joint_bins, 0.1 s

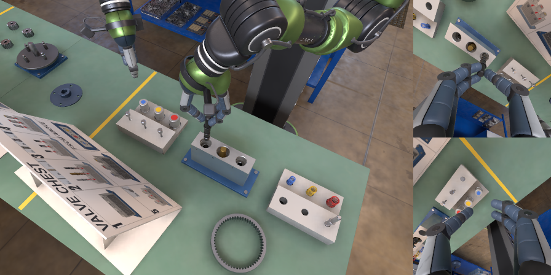R joints 18 3 113 35 -98 122, 484 -291 1034, -2 -3 -100, -64 -77 3, 32, tips 0 -25 145, 12 24 147, -12 24 147. L joints -26 18 97 19 -85 150, 540 -36 1058, -4 6 -100, 50 -86 -7, 4, tips 0 12 145, 12 -9 147, -12 -9 147. Torso joints 775. Base. Camera 832 112 1490, -48 -24 -84, -50 87 4

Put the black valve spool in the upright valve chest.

128 128 128 128 128 128 65 128 128 128 128 128 128 128 128 128 128 128 127 128 129 128 1 128 128 128 128 128 128 128 128 128 128 128 128 128
